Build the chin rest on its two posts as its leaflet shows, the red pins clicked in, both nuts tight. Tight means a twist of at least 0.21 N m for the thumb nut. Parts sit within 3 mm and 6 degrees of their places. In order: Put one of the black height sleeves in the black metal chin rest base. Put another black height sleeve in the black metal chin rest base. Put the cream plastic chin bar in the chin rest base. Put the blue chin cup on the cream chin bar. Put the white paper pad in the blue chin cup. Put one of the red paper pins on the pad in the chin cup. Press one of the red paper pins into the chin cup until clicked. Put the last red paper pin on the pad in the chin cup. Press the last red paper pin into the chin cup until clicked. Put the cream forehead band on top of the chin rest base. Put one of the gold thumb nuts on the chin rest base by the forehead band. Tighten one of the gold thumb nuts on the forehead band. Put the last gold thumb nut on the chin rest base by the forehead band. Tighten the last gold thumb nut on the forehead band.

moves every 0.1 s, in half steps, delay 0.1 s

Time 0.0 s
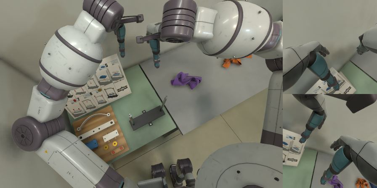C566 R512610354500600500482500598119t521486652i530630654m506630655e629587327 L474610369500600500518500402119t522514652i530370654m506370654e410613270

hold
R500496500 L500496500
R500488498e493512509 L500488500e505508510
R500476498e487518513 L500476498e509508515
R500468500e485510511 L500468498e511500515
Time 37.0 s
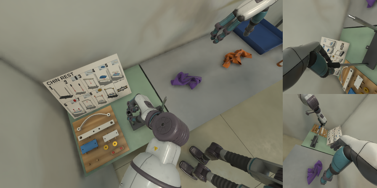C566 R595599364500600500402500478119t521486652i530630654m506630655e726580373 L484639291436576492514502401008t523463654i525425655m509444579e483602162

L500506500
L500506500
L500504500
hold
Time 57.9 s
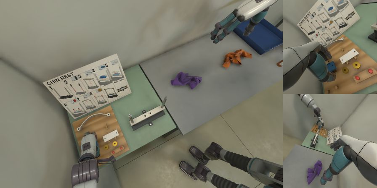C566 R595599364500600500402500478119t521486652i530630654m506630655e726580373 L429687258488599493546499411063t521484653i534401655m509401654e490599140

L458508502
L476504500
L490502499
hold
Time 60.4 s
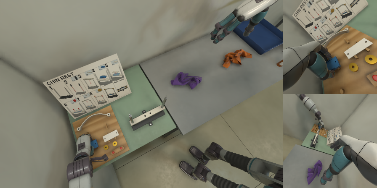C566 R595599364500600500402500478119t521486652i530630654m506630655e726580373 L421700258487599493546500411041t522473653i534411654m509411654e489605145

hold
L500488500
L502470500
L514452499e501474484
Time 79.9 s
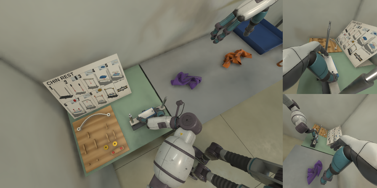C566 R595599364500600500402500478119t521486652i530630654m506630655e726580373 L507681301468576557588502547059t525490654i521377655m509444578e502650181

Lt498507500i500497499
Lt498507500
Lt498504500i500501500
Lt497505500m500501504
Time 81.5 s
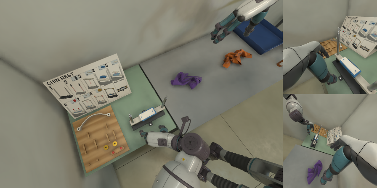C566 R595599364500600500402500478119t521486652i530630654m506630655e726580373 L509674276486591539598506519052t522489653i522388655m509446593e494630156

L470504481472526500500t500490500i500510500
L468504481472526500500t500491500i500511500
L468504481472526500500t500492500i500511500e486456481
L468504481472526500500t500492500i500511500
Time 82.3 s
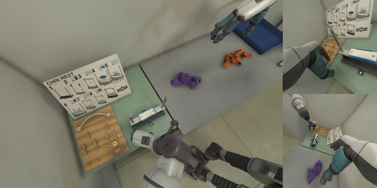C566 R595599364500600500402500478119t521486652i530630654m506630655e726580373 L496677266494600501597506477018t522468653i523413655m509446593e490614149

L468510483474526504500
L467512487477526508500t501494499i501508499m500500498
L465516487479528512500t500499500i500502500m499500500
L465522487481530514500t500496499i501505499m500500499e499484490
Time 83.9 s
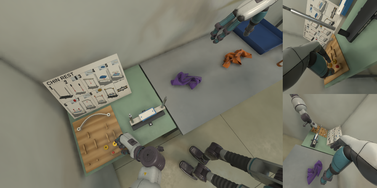C566 R595599364500600500402500478119t521486652i530630654m506630655e726580373 L468691256448582474556509417013t521466654i523419655m508446593e492608141

hold
hold
hold
L500522500498498500500t500497499i500501500e497506510
L500542500t501493498i501504499m500500498e498516518
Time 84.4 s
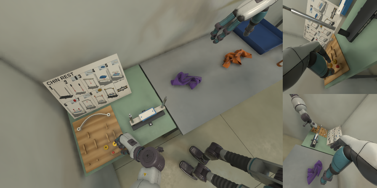C566 R595599364500600500402500478119t521486652i530630654m506630655e726580373 L468693256448581474556509417013t521465654i523419655m508446593e491609142

L500544502t500497500i500501500m500499500e499518516
L500532502500500502500t500496500i500504500
L500518500m500500501
Lt500496500i501504500
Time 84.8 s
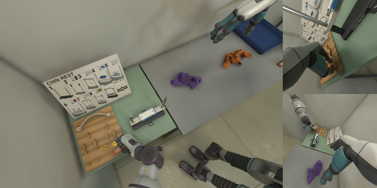C566 R595599364500600500402500478119t521486652i530630654m506630655e726580373 L468700256447581473556509418006t521460653i523423655m508445593e491612144

Lt500496500i500504500
Li500504500
Lt500496500i500504500
Lt501495500i501505500
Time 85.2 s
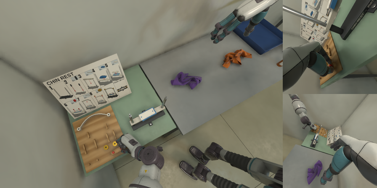C566 R595599364500600500402500478119t521486652i530630654m506630655e726580373 L468700256447581473556509418001t520458653i524427655m508446593e491612144

Lt501495500i500499500
Lt501498499i500502499
Lt502495498i501505498m500500498
Lt502493498i501508498m500501496
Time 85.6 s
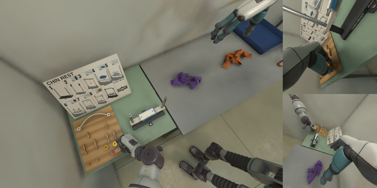C566 R595599364500600500402500478119t521486652i530630654m506630655e726580373 L468700256447581473556509418000t520457653i524428655m508446593e491612144

Lt502494498i501506498
Li501505499m500500496
L500498500m500500496
L500482500t502493498i501506498m500500496
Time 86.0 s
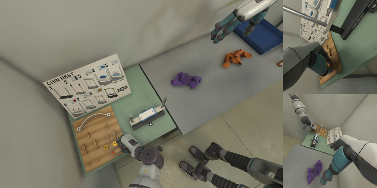C566 R595599364500600500402500478119t521486652i530630654m506630655e726580373 L468700256447581473556509418000t521456653i524428655m508446588e491612144

L502464502t501495499i500505498m500500496
L515448507500502500500t500497500i500503499m500500496
L535440511m500499498
L556438519500504500500m500499500e491488511
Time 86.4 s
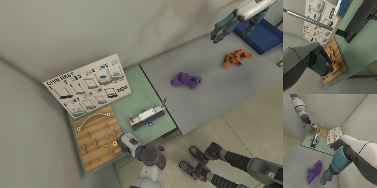C566 R595599364500600500402500478119t521486652i530630654m506630655e726580373 L471690257447581474555509417000t521457653i524428655m509446583e491609143

L571442528500508500500t501496499e488494523
L579446533498510500500i501504499
L580450537498512500500t501495498i501505498
L578460545498514500500t501495498i501506498m500500499
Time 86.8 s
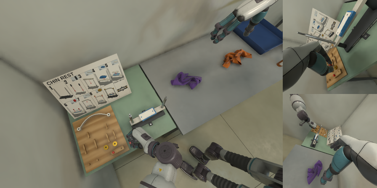C566 R595599364500600500402500478119t521486652i530630654m506630655e726580373 L488677264445581478549509413000t521456653i524428655m509445584e489609148

L579468553500516500500t501494498i501506498m500500497e485518562
L574478564500520500500e484516570
L561484573498520500500t500497499i500503499m500500499e485518576
L529494582498516498500m500500502e487518575
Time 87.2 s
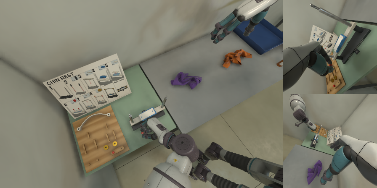C566 R595599364500600500402500478119t521486652i530630654m506630655e726580373 L503672278442580485536509407000t521456653i525428654m509445581e486614163

L500500586500512498500e490510569
L481506576m500500503e493506557
L477508560502504500500e496504543
L482514542t501495499i501504499m500500501
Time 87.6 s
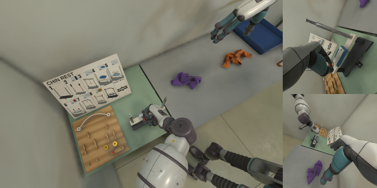C566 R595599364500600500402500478119t521486652i530630654m506630655e726580373 L501673294442581488531508405000t521457653i524428654m509445584e484616176

L486514525i501505499m500500499
L493508511t501494499i501506499m500500497
Lt500496499i500504499m500500498
Lt501497499i500503499m500501500
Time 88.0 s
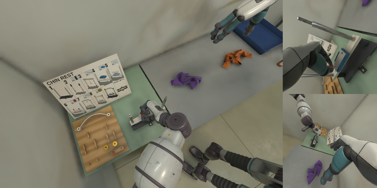C566 R595599364500600500402500478119t521486652i530630654m506630655e726580373 L499675298442581489530509405000t521456653i524428655m509445582e484617178

Lm500500502
Lm500500502
hold
hold
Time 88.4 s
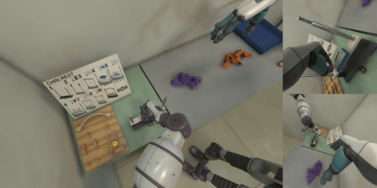C566 R595599364500600500402500478119t521486652i530630654m506630655e726580373 L499675298442581489530509405000t521457653i524428655m509445584e484617178

L500502500
L502504500
L502506500
L500506500
L500506500
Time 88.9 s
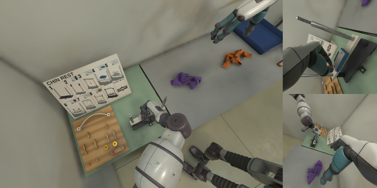C566 R595599364500600500402500478119t521486652i530630654m506630655e726580373 L499676298442581489530509405000t521457653i524428655m509445584e484617178

L500506500
L500506500
L500506500
L500508500
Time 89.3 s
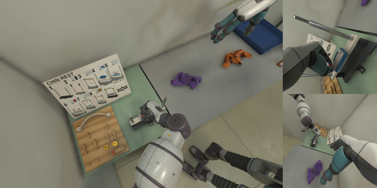C566 R595599364500600500402500478119t521486652i530630654m506630655e726580373 L499677298442581489530509405000t521456653i524428655m509445584e484618178

L498508500i501504499
L498508500t501496499i501505499
Lt501495499m500500499
Li500506498m500500498
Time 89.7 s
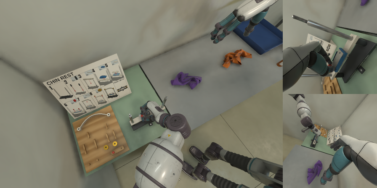C566 R595599364500600500402500478119t521486652i530630654m506630655e726580373 L499678298442581489530509405000t520456653i524429655m509445584e485618178

Lt502494499i501506498m500500497
Lm500500497
Lm500499497
hold
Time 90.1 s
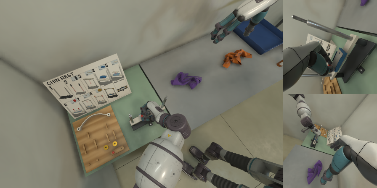C566 R595599364500600500402500478119t521486652i530630654m506630655e726580373 L499678298442581489530509405000t520456653i524429655m509445581e485618178

hold
Lt501497499i500503499
Lt500501500i500501500m500501501
Li500499500
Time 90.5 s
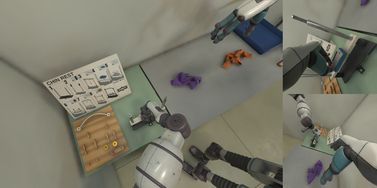C566 R595599364500600500402500478119t521486652i530630654m506630655e726580373 L499678298442581489530509405000t519456653i524428655m509444580e485618178

hold
Lt500501500i500498500
Lt501503500i500497500m500500502
Lt501505500i499495500m500501506
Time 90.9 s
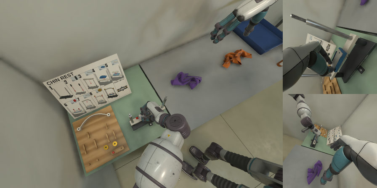C566 R595599364500600500402500478119t521486652i530630654m506630655e726580373 L499678298442581489530509405001t520458653i524427655m509445581e485618178

Lm500500505
Lt501503500i499497500m500500503
Lm500500503
L500492498m500500503
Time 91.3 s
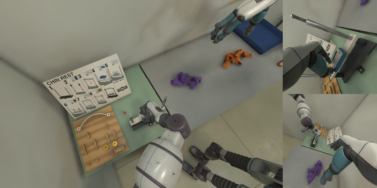C566 R595599364500600500402500478119t521486652i530630654m506630655e726580373 L499678298442581489530509405007t521462653i524423655m509446586e485618178

L500478498
L498472496t500497500i500503500m500500505
L497480488t500496500i500504500
L497492486
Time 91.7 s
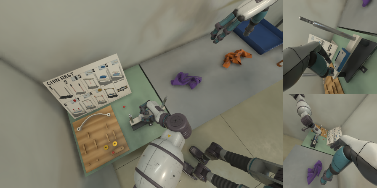C566 R595599364500600500402500478119t521486652i530630654m506630655e726580373 L499673296442581489530509405004t521460653i524424655m509446592e484616177

Lt500497500i500504500
Lt500497500i500504500
L500504502498500500500t500497500i500504500
L500506500t500497500i501505500
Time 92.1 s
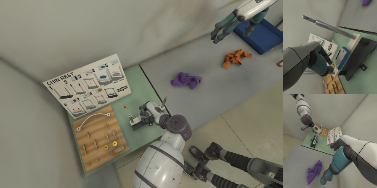C566 R595599364500600500402500478119t521486652i530630654m506630655e726580373 L498674296442581489530508405000t521456653i524429655m509446593e484616176

L500506500t500497500i501505500e498496502
L500508500t500497500i501505500
L500510500t500497500
L500512500t500497500i500502500
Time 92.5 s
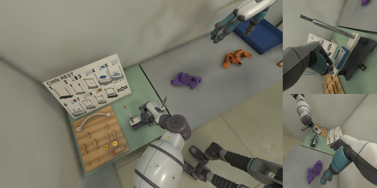C566 R595599364500600500402500478119t521486652i530630654m506630655e726580373 L498675295442581488530508405000t521453653i525434655m509446593e484616176

L500510500t500496500
L500510500t500496500
L500512500t500496499i501506498
L500510500t501495498m500501496
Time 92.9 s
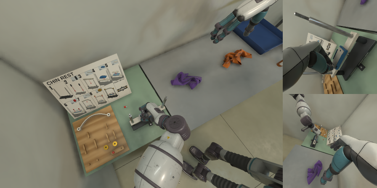C566 R595599364500600500402500478119t521486652i530630654m506630655e726580373 L498678295442581488530508405000t521451653i525434655m509446593e485617176

Lt501496499i501505499
Lt500496499m500500496
Lm500500497
Lt500498499i500502499m500499498
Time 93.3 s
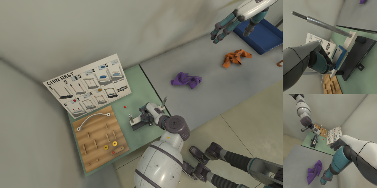C566 R595599364500600500402500478119t521486652i530630654m506630655e726580373 L498678295442581488530508405000t521452654i526436655m509446587e485618176

Li499500500m500499500
Lt500498499i500499500m500500503
Lt500497499m500500504
Lt500495499i500502500m500500502
Lt500496499i500499500
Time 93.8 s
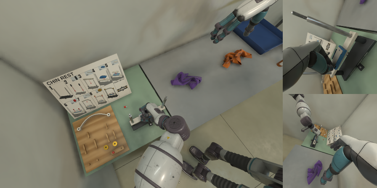C566 R595599364500600500402500478119t521486652i530630654m506630655e726580373 L498678295442581488530508405000t521453653i526437655m509446590e485618176

Li500500499
Lt501496499i501503499m500500498
L502486496m500500497
L503466492m500500497
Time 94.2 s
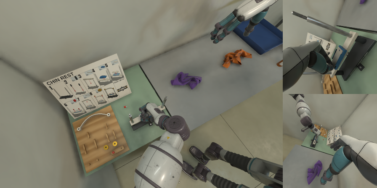C566 R595599364500600500402500478119t521486652i530630654m506630655e726580373 L498678295442581488530508405000t521451653i525434655m509446589e485617176

L514462473496498498500t500499499i500501499e493478485
L525478444492498497500t500507500i499493501m500500502e498478472
L523496422490494497500t500514500i498484501m500500505e502484452
L510512409490490495500t500515500i498484500m500500506e509490439
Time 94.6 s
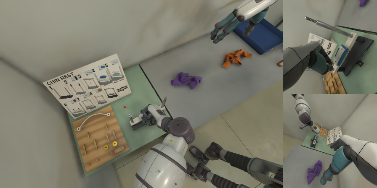C566 R595599364500600500402500478119t521486652i530630654m506630655e726580373 L502672287443581485531504405000t521453653i525431655m509446588e484613169

L482524409492486497500e512488429
L453528418496484498500t500505500i499496499e513482423
L430526432500482500500e514478427
L418528441500482500500e516478434
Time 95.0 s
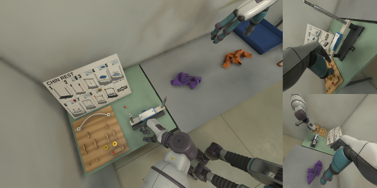C566 R595599364500600500402500478119t521486652i530630654m506630655e726580373 L496677268447581476541500409014t521466653i523418655m509446593e487609153

L413530451502486502500e517480442
L410534460504488504500t500499500e516482450
L410538464504490504500e514488459
L409534468506492503500e513488465
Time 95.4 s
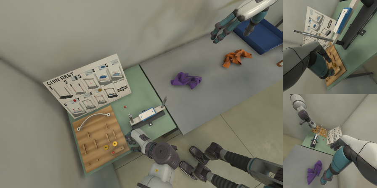C566 R595599364500600500402500478119t521486652i530630654m506630655e727580373 L478684258448581472550502414014t521467653i523418655m509446593e490606142

L417534471506492503500
L428528476504494504500
L444520481504496504500
L461516485504496502500
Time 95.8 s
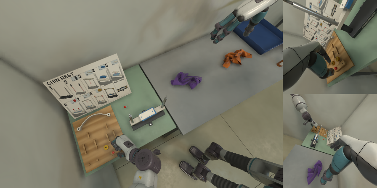C566 R595599364500600500402500478119t521486652i530630654m506630655e726580373 L460690252448581472555506417014t521466653i523418655m509446593e492605137

L477510492
hold
L498500500
hold
